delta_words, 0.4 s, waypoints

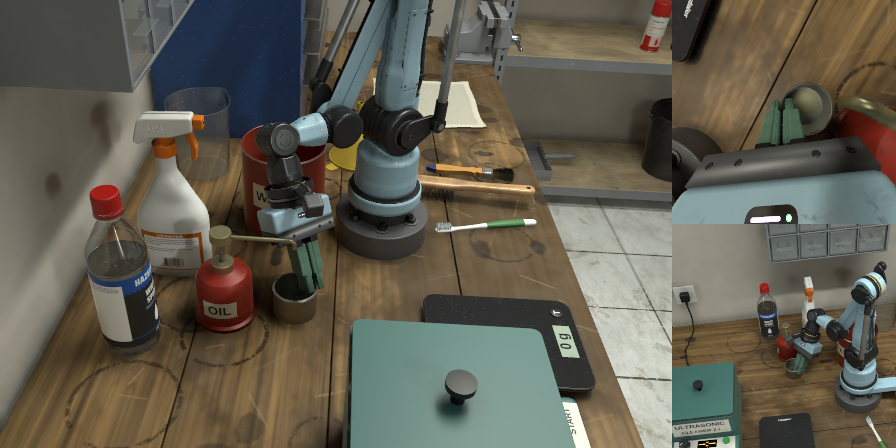R -9 637 718, 25 91 -35, -81 0 -59, 7. Camera 679, 3 59 80, 100 -4 0

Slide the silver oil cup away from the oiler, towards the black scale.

R right 7 up 7 tipaway 0 close 7
